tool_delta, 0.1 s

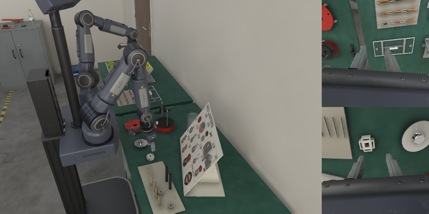R -63 914 1049, 11 99 6, -44 -1 90, 47. L -189 675 1604, 0 100 0, -12 0 99, 40. Base. Camera 983, -1 53 85, 100 1 0

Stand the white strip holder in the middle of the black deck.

R514481511500499499500 L500500500500500500500 B500500500
